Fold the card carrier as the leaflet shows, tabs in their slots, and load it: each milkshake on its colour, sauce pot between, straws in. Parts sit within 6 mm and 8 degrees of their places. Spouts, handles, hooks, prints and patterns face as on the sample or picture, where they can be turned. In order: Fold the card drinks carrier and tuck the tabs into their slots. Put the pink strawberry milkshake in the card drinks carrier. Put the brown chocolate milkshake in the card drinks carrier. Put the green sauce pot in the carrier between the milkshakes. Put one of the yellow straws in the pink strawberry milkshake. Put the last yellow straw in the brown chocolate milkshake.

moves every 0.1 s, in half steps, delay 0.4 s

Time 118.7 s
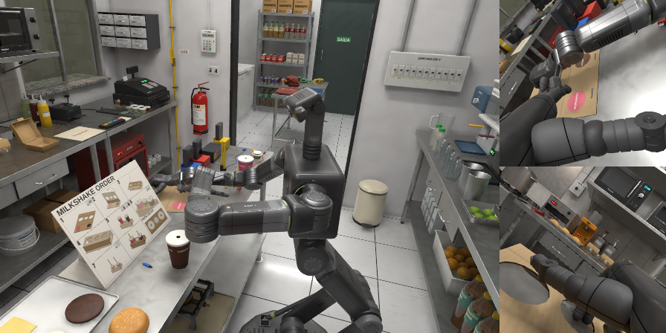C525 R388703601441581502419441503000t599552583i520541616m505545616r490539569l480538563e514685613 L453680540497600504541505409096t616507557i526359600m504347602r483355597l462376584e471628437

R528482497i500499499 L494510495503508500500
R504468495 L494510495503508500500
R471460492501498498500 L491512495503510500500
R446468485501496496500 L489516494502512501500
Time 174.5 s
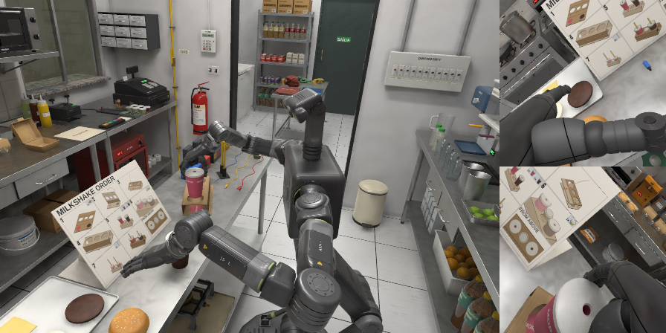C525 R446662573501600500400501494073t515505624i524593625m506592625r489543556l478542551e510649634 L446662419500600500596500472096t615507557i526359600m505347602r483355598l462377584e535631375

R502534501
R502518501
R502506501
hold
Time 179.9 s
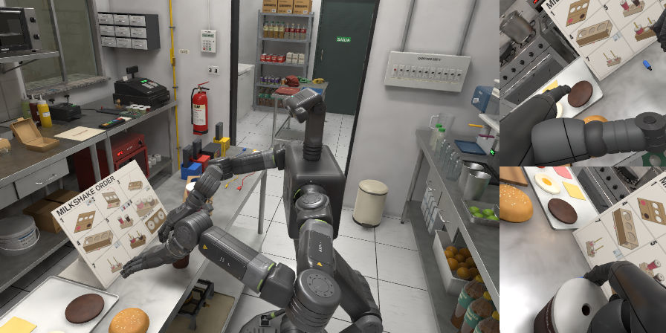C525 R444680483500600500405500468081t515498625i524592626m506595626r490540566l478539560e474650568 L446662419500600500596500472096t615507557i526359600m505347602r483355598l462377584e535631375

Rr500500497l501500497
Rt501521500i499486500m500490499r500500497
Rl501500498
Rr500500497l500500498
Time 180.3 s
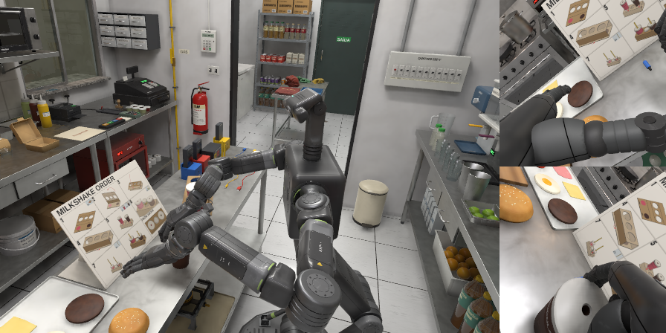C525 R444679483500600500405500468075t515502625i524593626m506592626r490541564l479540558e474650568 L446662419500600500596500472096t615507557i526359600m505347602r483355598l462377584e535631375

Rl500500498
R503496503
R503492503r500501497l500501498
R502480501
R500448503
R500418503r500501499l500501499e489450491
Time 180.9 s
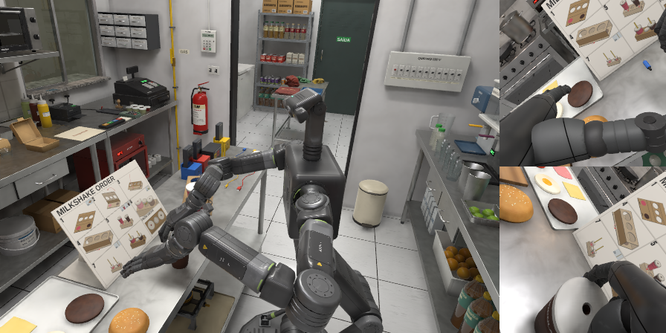C525 R444679483500600501405501468073t515504625i524592625m506592625r490540559l479540554e474650568 L446662419500600500596500472096t615507557i526359600m505347602r483355598l462377584e535631375

R499402514500502500500
R495404529t502519499r500501499l500501499e490432515
R488416557500504500500e495434542
R480424579e500430567
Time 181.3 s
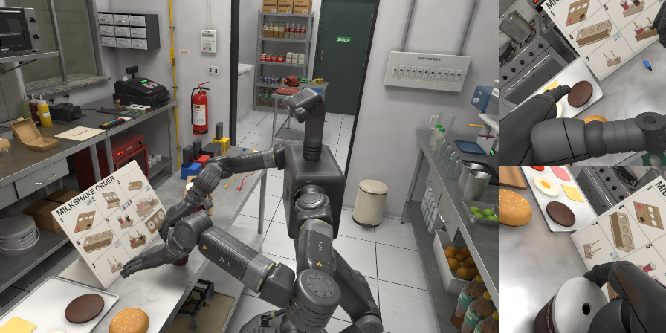C525 R444672483500600500405501468073t515503625i524592625m506592625r490541557l478541552e473645567 L445662419500600500596500472096t615507557i526359600m505347602r483355598l462377584e535631375

R478430595500506500500e507436580
R478434598500506500500e513450580
R480436599500506500500
R480436599500506500500
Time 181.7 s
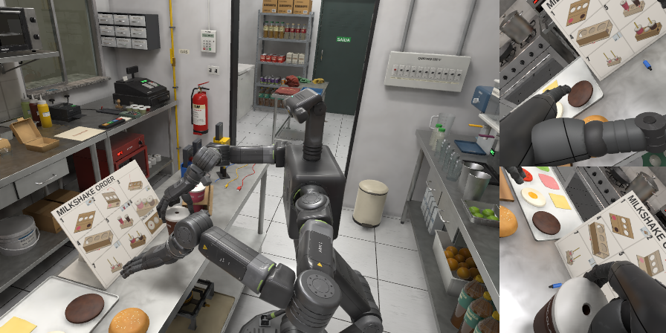C525 R441655492500600501404501470073t516503625i524592625m506591625r490542556l478542551e472632575 L446662419500600500596500472096t615507557i526359600m505347602r483355598l462377584e535631375

R480444602500506500500
R483454607500506500500
R490468612500506500500
R494476616500506500500
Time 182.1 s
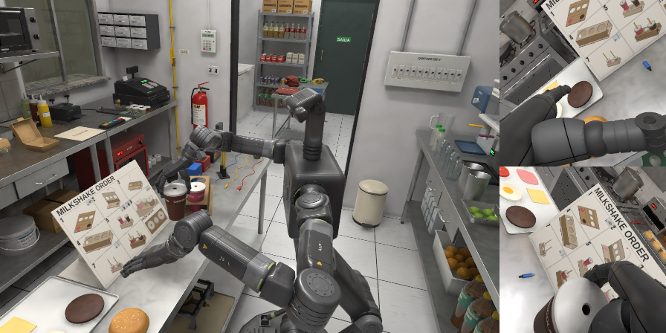C525 R437643512500600500403500474073t516503625i524592625m506591625r490542556l478542551e475625590 L445662419500600500596500472096t615507557i526359600m505347602r483355598l462377584e535631375

R499486617500506500500e545504582
R500492618500506500500
R502496619500508500500
R502496619500508500500
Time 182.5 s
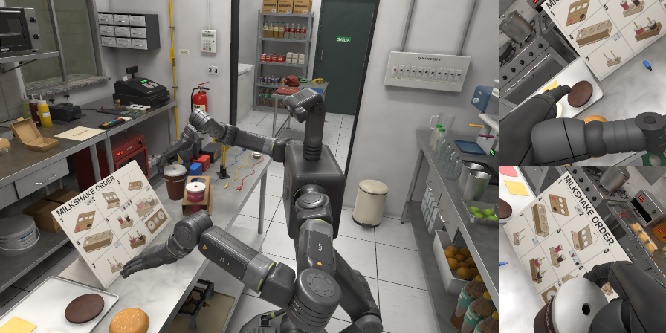C525 R434636534500600500402500478073t516503625i524592625m506591625r490542556l478542551e481624605 L445662419500600500596500472096t615507557i526359600m505347602r483355598l462377584e535631375

R505500619500506500500
R507506616500506500500
R510518613500506500500
R514528611501506498500e575518560
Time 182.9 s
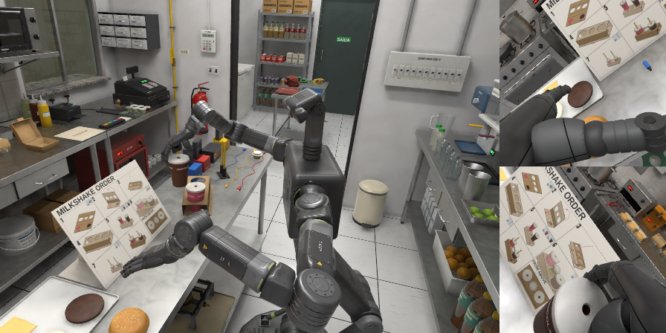C525 R433635557500600500401500483073t516503625i524592625m506591625r490542556l478542551e492626621 L445662419500600500596500472096t615507557i526359600m505347602r483355598l462377584e535631375

R520540606503506500500e579522555
R523548603502506501500
R525554600500506500500
R527556601500506500500t500519500i498487500r500501500
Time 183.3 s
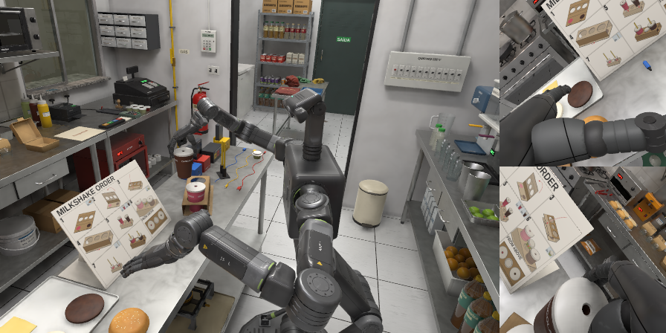C525 R435639580501600500401501487073t516503625i524592625m506591625r490542556l478542551e505630633 L446662419500600500596500472096t615507557i526359600m505347602r483355598l462377584e535631375

R526556598500506500500
R524552591500506500500
R519540572
R512526548500504500500
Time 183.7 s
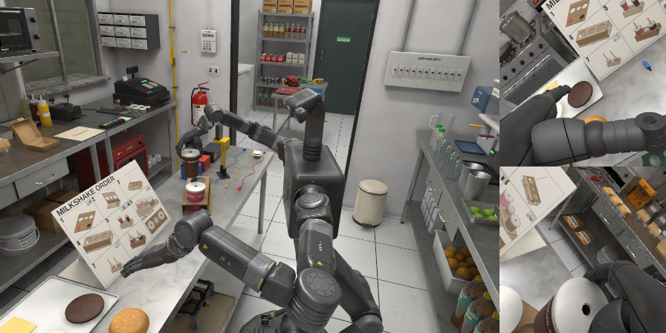C525 R439651600501600500400501491073t516503625i524591625m506591625r490542556l478542551e523634643 L446662420500600500596500472096t615507557i526359600m505347602r483355598l462377584e535631375

R505510522
R502502507
hold
hold
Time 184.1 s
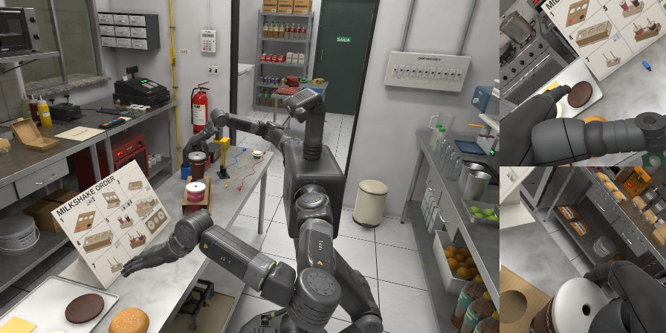C525 R443660616501600500400501494073t516503625i524591625m506591625r490543556l478542551e536634647 L446662420500600500596500472096t615507557i526359600m505347602r483355598l462377584e535631375

hold
hold
hold
R500496497
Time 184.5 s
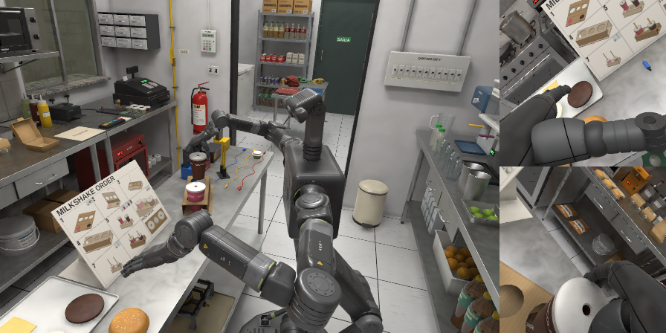C525 R443660617501600500400501495073t516503625i524591625m506591625r490543556l478542551e537634647 L446662420500600500596500472096t615507557i526359600m505347602r483355598l462377584e535631375

hold
R500496497
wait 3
R501512498
R501530498
R503552500
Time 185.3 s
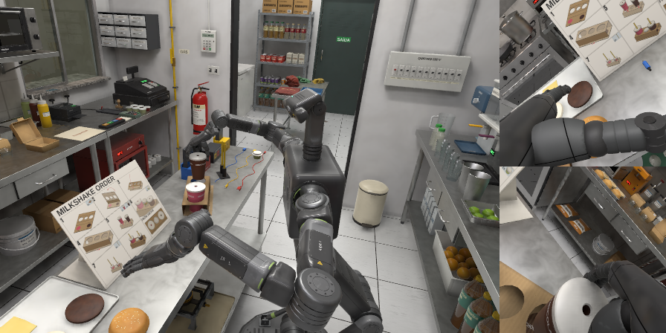C525 R443660616501600500400501495073t516503625i524591625m506591625r490543556l478542551e536634647 L446662420500600500596500472096t615507557i526359600m505347602r483355598l462377584e535631375

R502562501
R503562500
R501552498
R501534498
R500520500
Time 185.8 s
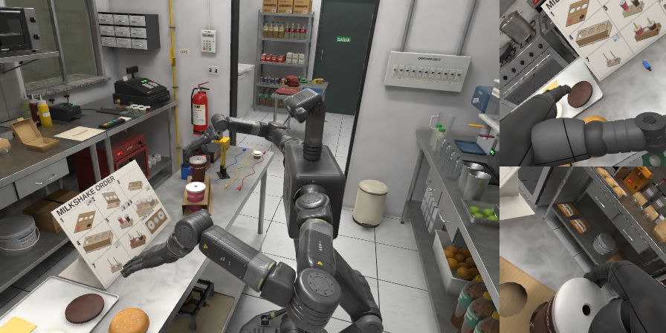C525 R443668616501600500400501495073t516503625i524591625m506591625r490543556l478542551e539635648 L446662420500600500596500472096t615507557i526359600m505347602r483355598l462377584e535631375

R500506500
hold
hold
Rt500510501i499493501m501495500
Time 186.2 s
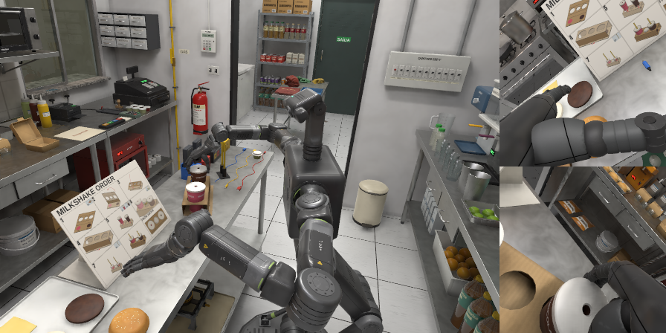C525 R443678616501600500400501495073t516503625i524591625m506591625r490543556l478542551e540635648 L446662420500600500596500472096t615507557i526359600m505347602r483355598l462377584e535631375

Rt500499500i500499500m500499500
R500496500i500501500m500501500
R500492500t500499500i500502500m500502500
R500472500t500499500i500502500m500502500
R503450503t500498500i500502500m500503500
R517434524500502500500t500492500i500509500m500509500r500499502l501498502
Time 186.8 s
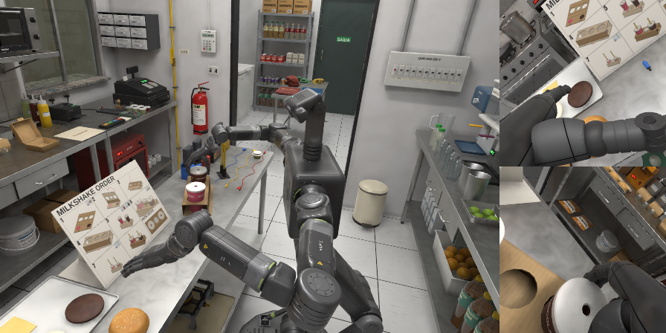C525 R443679616500600500400500495076t516501625i524592625m506591625r490543556l478542551e540636648 L446662420500600500596500472096t615507557i526359600m505347602r483355598l462377584e535631375

R534432548500506500500t499487497i499510499m500515499r500498506l501498503
R547434569500508500500t499491498m500510500r500499505l501498506
R555438575500510500500t500497499i500502499r500499503
R554438579500510500500r500500502l500499503
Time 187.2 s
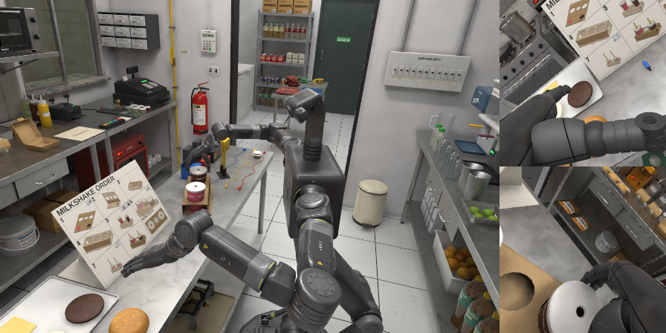C525 R444672616500600500400500495082t516498625i524596625m506595626r490543556l478542551e540634648 L446662420500600500596500472096t615507557i526359600m505347602r483355598l462377584e535631375

R554438579500512500500m500499500r500500502l500500502
R556442581500512500500l500500502
R556448581500510500500r500500502
R556458583501510498500e551486494
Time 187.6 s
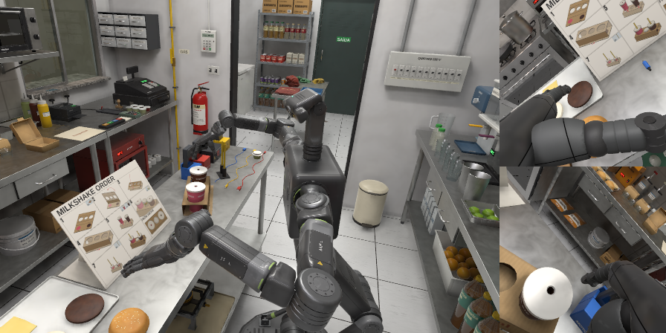C525 R453660630500600500400500501096t515488623i523602626m506607625r490541562l479539557e553627649 L446662420500600500596500472096t615507557i526359600m505347602r483355598l462377584e535631375

R558466585501512498500r500500502
R560478589500512500500r500499501
R561490590498512499500r500499501
R563494591500512500500
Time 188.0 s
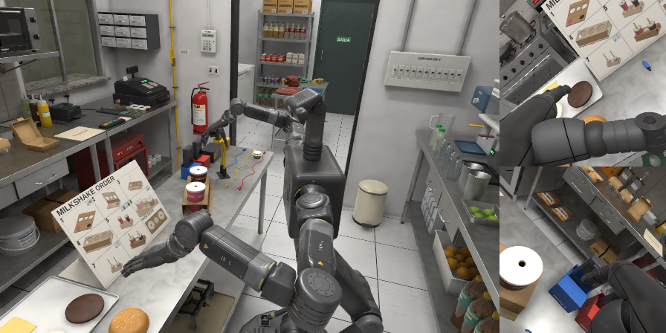C525 R464649646500600500400500508096t515488623i524602626m506606625r490541564l479539559e564622648 L446662420500600500596500472096t615507557i526359600m505347602r483355598l462377584e535631375

R563498591501514498500
R564498593501514498500
R563500591500512500500
R561506590500512500500
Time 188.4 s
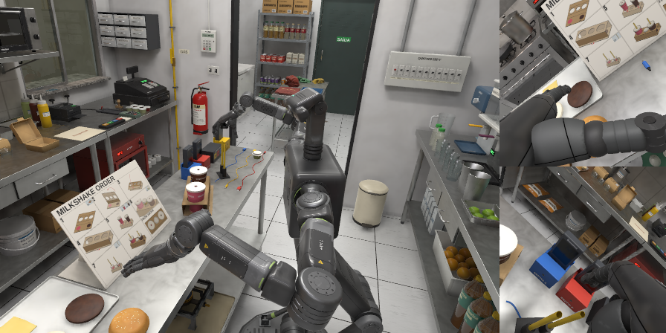C525 R477645664500600500401500517096t515488623i524602626m506606625r490540566l479539559e574620646 L446662420500600500596500472096t615507557i526359600m505347602r483355598l462377584e535631375

R558516585501512498500
R554530579501512498500
R551544577501510498500
R548560572500510500500
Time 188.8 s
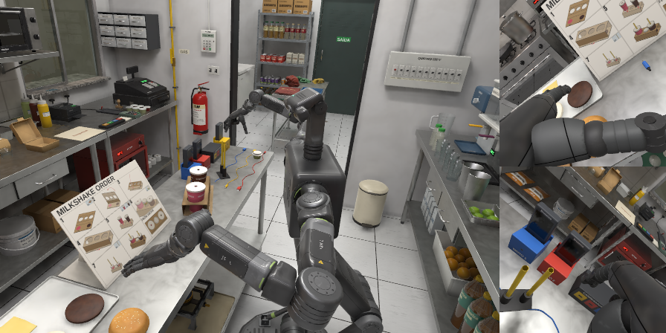C525 R490645683500600500403500525096t515488623i524602626m506606625r490540566l479539559e579619644 L446662420500600500596500472096t615507557i526359600m505347602r483355598l462377584e535631375

R544570566502508501500
R544578563503510500500
R542578562501510498500
R541578564501508498500
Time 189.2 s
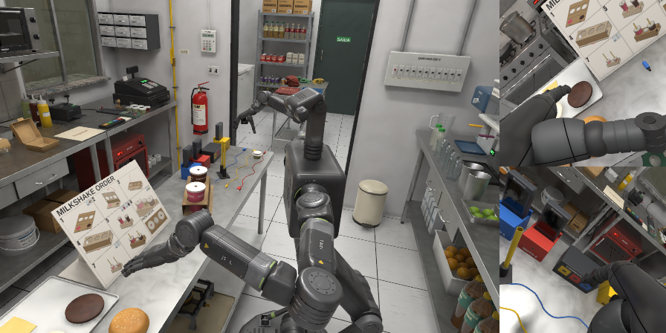C525 R501652699501600500405501532096t515488623i524602626m506606625r490540566l479539559e581620644 L446662420500600500596500472096t615507557i526359600m505347602r483355598l462377584e535631375

R541580564500508500500
R541578561500508500500
R539574557501508498500
R531556545503506500500
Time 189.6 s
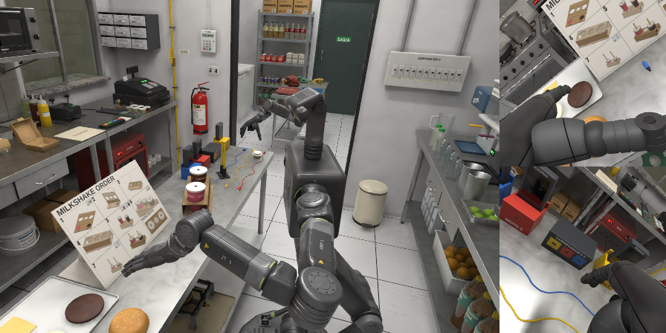C525 R510668712500600500408500539096t515488623i524602626m506606625r490540566l479539559e579624645 L446662420500600500596500472096t615507557i526359600m505347602r483355598l462377584e535631375

R519534528503504500500
R510514513
hold
R498498499500502500500
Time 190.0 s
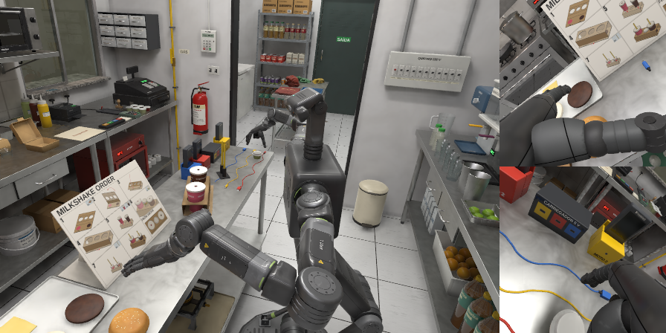C525 R519684725500600500410501543096t515488623i524602626m506606625r490540566l479539559e571629647 L446662420500600500596500472096t615507557i526359600m505347602r483355598l462377584e535631375

hold
hold
hold
hold
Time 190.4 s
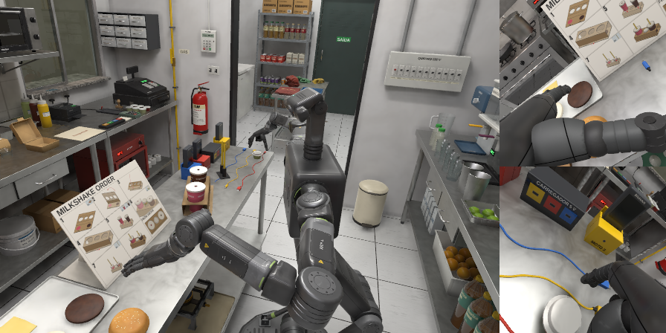C525 R521687728500600500410500544096t515488623i524602626m506606625r490540566l479539559e569630647 L446662420500600500596500472096t615507557i526359600m505347602r483355598l462377584e535631375

hold
R495496496
hold
hold
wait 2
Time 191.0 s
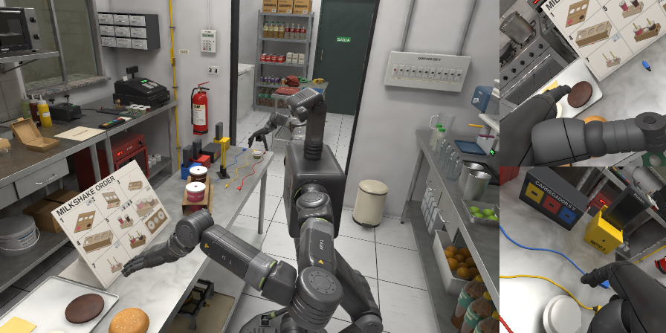C525 R521687728500600500411500545096t515488623i524602626m506606625r490540566l479539559e570630647 L446662420500600500596500472096t615507557i526359600m505347602r483355598l462377584e535631375

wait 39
R495504496t500509501i500498500m500496500
R494512495i500493500m500490500
R495522496t500508501i500493499m500488500
R497528497t499505500m500495500
R498528499m500497500
R497522497t500507501i500500501m500497500
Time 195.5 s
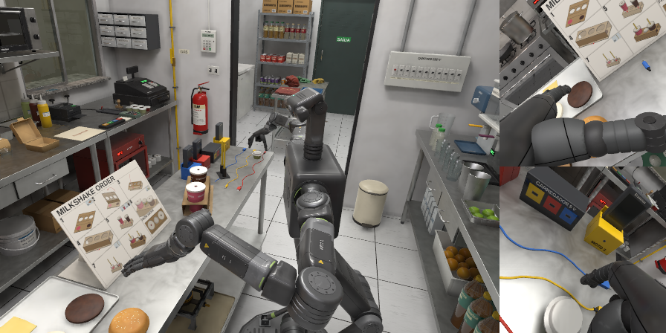C525 R520688727500600500411500545089t516495624i523597627m506601625r490540566l479539559e570630647 L446662420500600500596500472096t615507557i526359600m505347602r483355598l462377584e535631375

Rt500501500i501500500m500498500
R497502497t500499500
hold
Ri500501500
